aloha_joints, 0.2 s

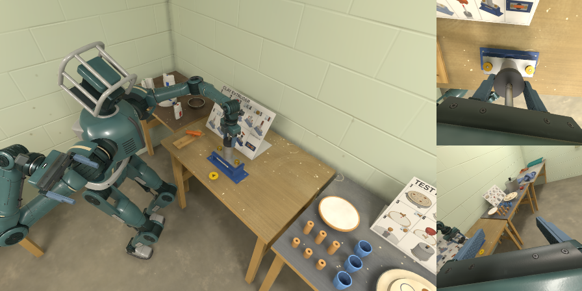R joints 121 126 -30 140 -58 87 37, 178 -378 451, 96 -2 -29, -8 -98 -20, 110. L joints 100 30 -91 76 -82 96 91, 545 161 199, 0 0 -100, 70 -71 0, 59. Torso joints 329. Base. Camera 638 -721 1022, -12 71 -70, 98 19 2
[1.754, 0.516, -1.596, 1.322, -1.431, 1.669, 1.592, 0.54, 2.120, 2.205, -0.529, 2.438, -1.015, 1.522, 0.651, 1.00, 0.329, 0.000, 0.000, 0.000]

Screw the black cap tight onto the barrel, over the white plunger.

[1.739, 0.520, -1.572, 1.326, -1.446, 1.682, 1.095, 0.49, 2.120, 2.205, -0.525, 2.439, -1.014, 1.523, 0.653, 1.00, 0.329, 0.000, 0.000, 0.000]
